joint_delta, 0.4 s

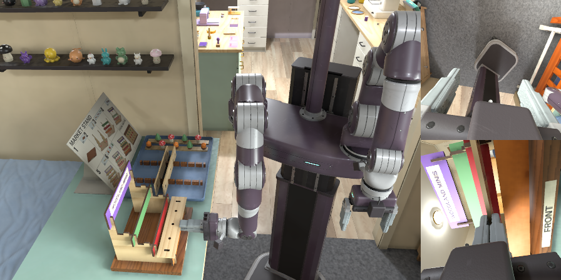R joints -28 94 42 57 92 -90 103, 351 -288 88, 43 -90 0, 0 0 -100, 6. L joints 17 2 28 135 -1 15 9, 269 253 312, 0 0 -100, 43 -90 0, 94. Torso joints 952. Base. Camera 999 246 1054, -69 -43 -59, -51 86 -4

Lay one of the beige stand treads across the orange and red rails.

R503502500499497499501494 B500500500
